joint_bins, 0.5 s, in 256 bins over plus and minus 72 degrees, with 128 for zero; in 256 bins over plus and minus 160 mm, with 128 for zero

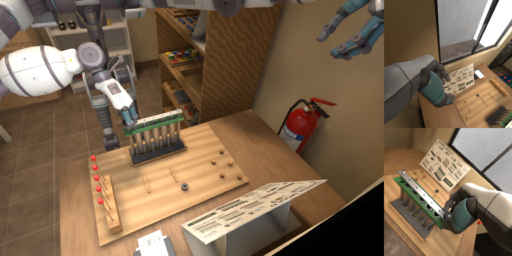R joints 77 38 -83 132 37 -86 73, 511 15 246, 1 -1 -100, 95 30 0, 24, tips 21 34 153, 34 78 154, 8 80 154. L joints 101 37 -19 27 60 -106 -11, 809 542 595, -26 -47 -85, -96 21 18, 42, tips 22 -27 153, 30 -89 155, 6 -89 154. Torso joints 560. Base. Camera 1145 -17 807, -63 32 -71, 41 91 4

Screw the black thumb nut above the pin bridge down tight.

141 138 119 115 179 180 32 69 129 126 128 128 131 128 128 130 128 128 128 128 127 128 128 127 91 128 128 128 128 128 128 128 128 128 128 128 128 128
